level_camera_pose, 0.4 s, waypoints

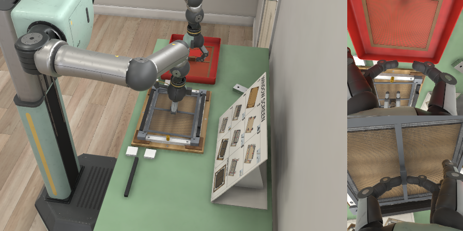R 4 1134 1216, -7 99 11, 16 -10 98, 7, tips 0 -15 129, 23 81 144, 0 10 130, -23 85 142. L 85 1087 1484, 0 100 0, 99 0 -16, 26, tips 0 23 129, 23 -103 129, 0 -21 130, -23 -103 129. Base. Camera 2025, 0 69 72, 100 0 0
R501783554493599511516490598007t500500500i500500500m500500500r500500500 L521772621500600500599500484026t500500500i500500500m500500500r500500500 B500500500

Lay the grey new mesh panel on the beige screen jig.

R502785554496599511515490598000t500504497m500493496 Li500499500r500499501
